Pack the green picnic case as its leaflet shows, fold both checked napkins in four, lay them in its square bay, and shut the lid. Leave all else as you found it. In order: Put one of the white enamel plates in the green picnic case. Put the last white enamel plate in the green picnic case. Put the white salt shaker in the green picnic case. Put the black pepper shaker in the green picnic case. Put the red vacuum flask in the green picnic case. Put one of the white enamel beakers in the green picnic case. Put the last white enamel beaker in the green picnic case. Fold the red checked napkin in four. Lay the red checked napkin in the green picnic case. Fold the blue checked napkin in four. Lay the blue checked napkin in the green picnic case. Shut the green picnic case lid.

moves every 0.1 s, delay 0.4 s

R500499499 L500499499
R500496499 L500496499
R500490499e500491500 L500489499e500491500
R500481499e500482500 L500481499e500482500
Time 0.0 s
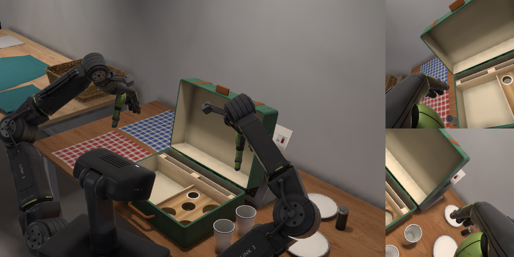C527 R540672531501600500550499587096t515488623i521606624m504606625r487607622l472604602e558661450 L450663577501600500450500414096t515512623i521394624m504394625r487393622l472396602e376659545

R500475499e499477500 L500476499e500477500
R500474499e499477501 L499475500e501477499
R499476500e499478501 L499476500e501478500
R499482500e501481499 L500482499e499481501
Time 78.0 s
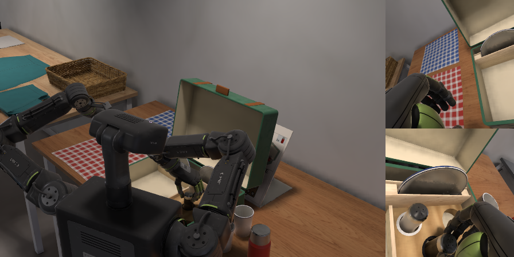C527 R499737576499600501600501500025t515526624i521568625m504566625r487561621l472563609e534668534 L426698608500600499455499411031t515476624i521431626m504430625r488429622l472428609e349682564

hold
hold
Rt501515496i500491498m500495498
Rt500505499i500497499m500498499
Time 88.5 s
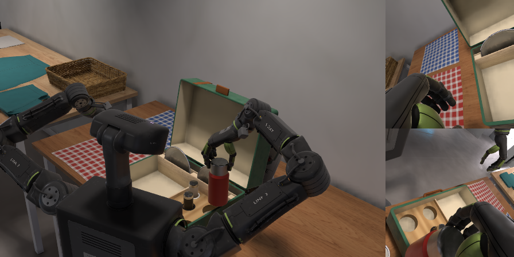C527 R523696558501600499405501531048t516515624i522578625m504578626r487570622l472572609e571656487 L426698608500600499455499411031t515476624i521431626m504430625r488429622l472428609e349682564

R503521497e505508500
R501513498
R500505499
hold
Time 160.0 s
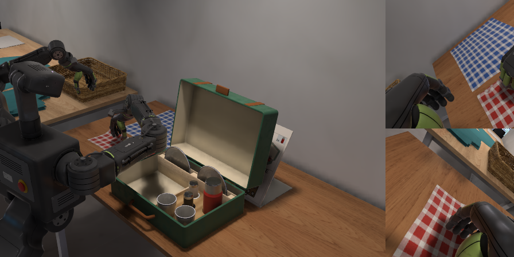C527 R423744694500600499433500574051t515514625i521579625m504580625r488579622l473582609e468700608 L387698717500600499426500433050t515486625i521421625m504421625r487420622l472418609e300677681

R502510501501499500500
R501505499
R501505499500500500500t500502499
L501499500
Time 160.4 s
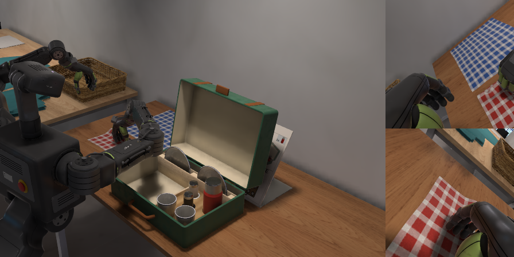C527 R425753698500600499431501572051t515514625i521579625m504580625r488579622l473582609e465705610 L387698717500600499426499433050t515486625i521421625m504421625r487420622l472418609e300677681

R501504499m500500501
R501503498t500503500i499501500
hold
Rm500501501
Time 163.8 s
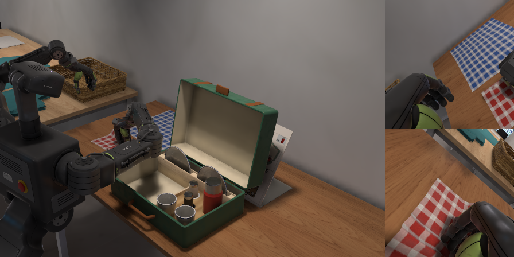C527 R425755699500600500431500572020t515516624i521554626m504548625r488547622l472549609e464706610 L387698717500600499426500433050t515486625i521421625m504421625r487420622l472418609e300677682

R499502499
Rt501515496i499491497m501495499
Rt501516495
Rt501517495
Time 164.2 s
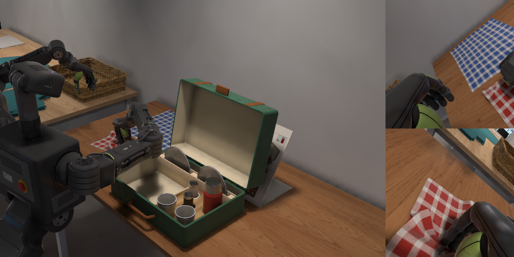C527 R426755698500600500431500572002t516530623i521547624m504548624r488547622l472549609e464706610 L387698717500600499426500433050t515486625i521421625m504421625r487420622l472418609e300677682

Rt501518495m500496498
hold
hold
hold
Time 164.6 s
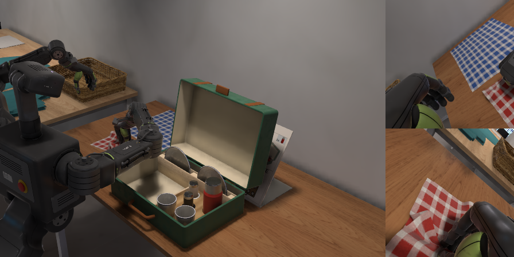C527 R426755699501600500431500572001t516529624i520545624m504546625r488547622l472549609e464706610 L387698717500600499426500433050t515486625i521421625m504421625r487420622l472418609e300677682

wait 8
R500493498
R500487498
R500483499t501518495
R500483498
R500488498
R500494498
hold
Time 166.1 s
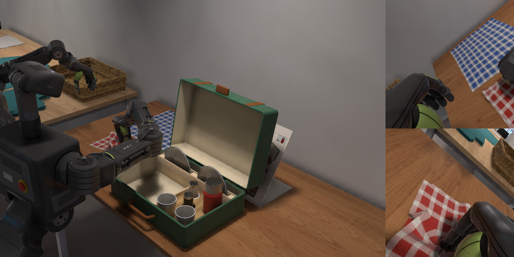C527 R426752699500600500431500572000t516530624i520545624m504546625r488547622l472549609e464705610 L387698717500600499426499433050t515486625i521421625m504421625r487420622l472418609e300677682

hold
hold
R500493498
R501485498
R502473497
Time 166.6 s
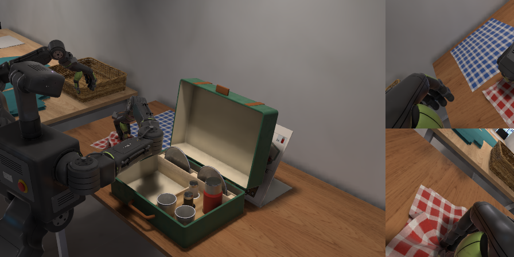C527 R426748698500600500431500572000t516530624i520545624m504546625r488547622l472549609e465703610 L387698717500600499426500433050t515486625i521421625m504421625r487420622l472418609e300677682

R503464496
R503458495e500477500
R504456495e499473499
R504458495
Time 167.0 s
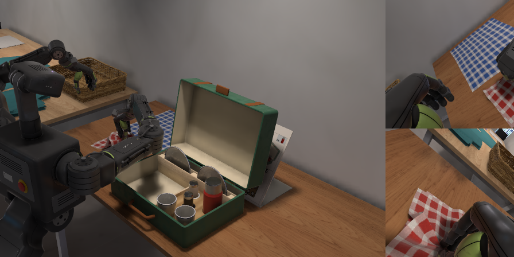C527 R426746698500600500431500572000t516530624i520545624m504546625r488547622l472549609e465702610 L387698717500600499426499433050t515486625i521421625m504421625r487420622l472418609e300677682

R503461496
R502469496
R502479497
R501490498
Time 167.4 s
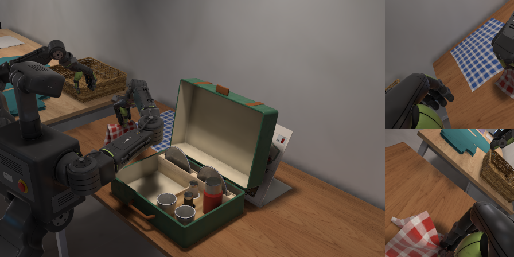C527 R427729697500600500431500572000t516530624i520545624m504546625r488547622l472549609e466692609 L387698717500600499426499433050t515486625i521421625m504421625r487420622l472418609e300677681

hold
hold
hold
hold
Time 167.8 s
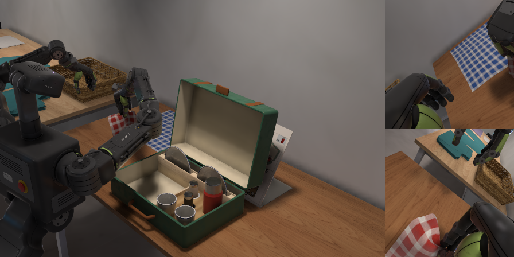C527 R428716696500600500431500572000t516530624i520545624m504546625r488547622l472549609e464686609 L387698717500600499426500433050t515486625i521421625m504421625r487420622l472418609e300677681

hold
R500499498
hold
R500499498
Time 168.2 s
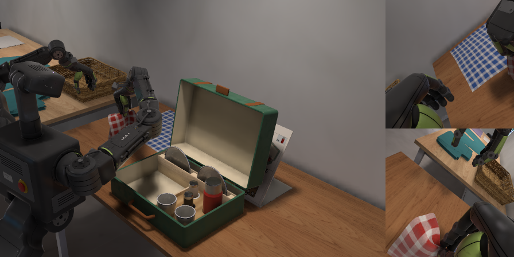C527 R428716696500600500431500572000t516530624i520545624m504546625r488547622l472549609e464685609 L387698717500600499426500433050t515486625i521421625m504421625r487420622l472418609e300677682

hold
hold
hold
hold
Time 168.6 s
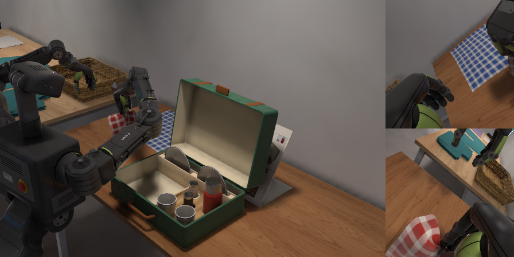C527 R428716696500600500431500572000t516530624i520545624m504546625r488547622l472549609e464685609 L387698717500600499426500433050t515486625i521421625m504421625r487420622l472418609e300677682

hold
hold
hold
hold
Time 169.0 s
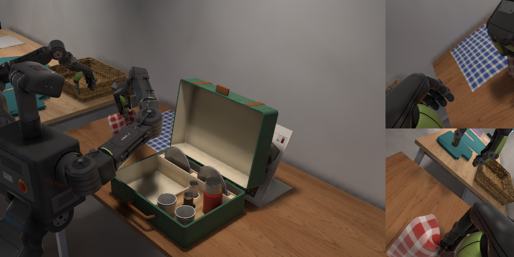C527 R428716696500600500431500572000t516530624i520545624m504546625r488547622l472549609e464685609 L387698717500600499426500433050t515486625i521421625m504421625r487420622l472418609e300677681

hold
hold
hold
hold
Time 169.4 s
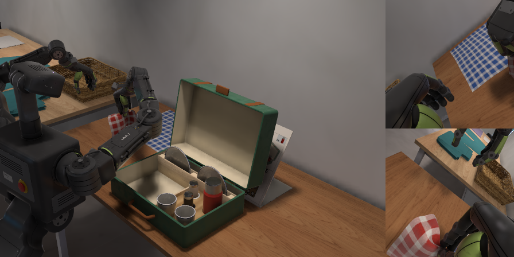C527 R428716696500600500431500572000t516530624i520545624m504546625r488547622l472549609e464685609 L387698717500600499426500433050t515486625i521421625m504421625r487420622l472418609e300677681

hold
hold
hold
hold
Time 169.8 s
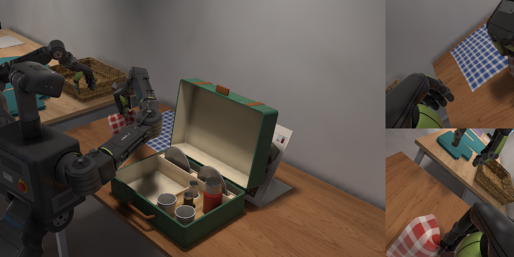C527 R428716696500600500431500572000t516530624i520545624m504546625r488547622l472549609e464685609 L387698717500600499426500433050t515486625i521421625m504421625r487420622l472418609e300677681

hold
hold
hold
R501500491
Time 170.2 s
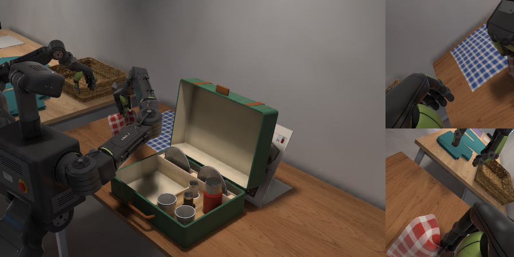C527 R428716696500600500431500572000t516530624i520545624m504546625r488547622l472549609e464685609 L387698717500600499426500433050t515486625i521421625m504421625r487420622l472418609e300677681

R503500482
R506500470
R506500461
R507501454e533502468
R507502451e532499463
